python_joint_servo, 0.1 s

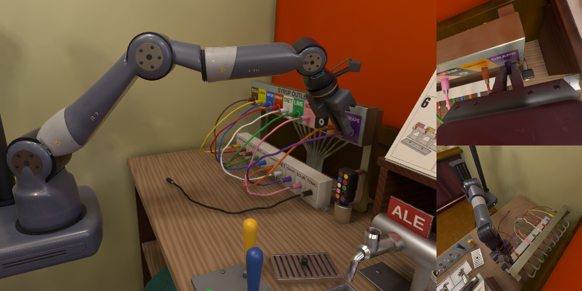R joints 23 56 29 15 61 -26, 767 -245 1122, 60 -1 -80, -1 -100 0, 13. Torso joints 518. Base. Camera 165 -813 1335, 38 87 -32, 91 -41 0
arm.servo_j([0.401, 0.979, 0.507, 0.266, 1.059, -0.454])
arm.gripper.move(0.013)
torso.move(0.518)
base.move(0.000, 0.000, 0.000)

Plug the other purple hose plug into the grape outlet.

arm.servo_j([0.394, 1.017, 0.445, 0.273, 1.057, -0.450])
arm.gripper.move(0.000)
